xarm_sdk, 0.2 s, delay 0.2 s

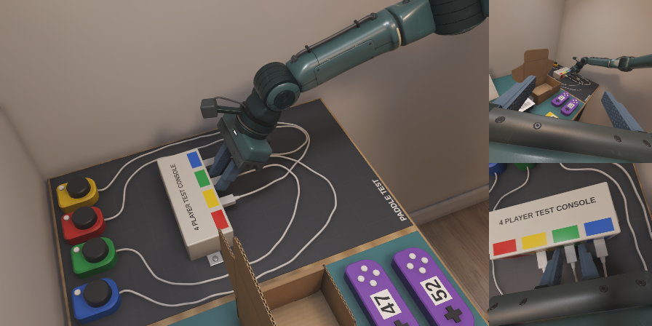R 515 -624 39, 51 -16 -85, -29 -96 1, 27. L 384 71 353, 25 -96 -12, -97 -25 1, 110. Base. Camera 794 -154 711, -38 -53 -76, -79 62 -4
right.set_servo_cartesian([514.8, -623.9, 38.9, 179.5, -32.1, -16.6])
right.set_gripper_position(206)
left.set_servo_cartesian([383.9, 71.1, 353.3, 173.2, -83.2, -68.8])
left.set_gripper_position(850)
base.move(0.0, 0.0, 0.0)

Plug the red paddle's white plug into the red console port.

right.set_servo_cartesian([504.3, -622.8, 51.2, 179.6, -32.1, -16.8])
left.set_servo_cartesian([384.1, 70.9, 353.1, 173.0, -83.2, -68.6])
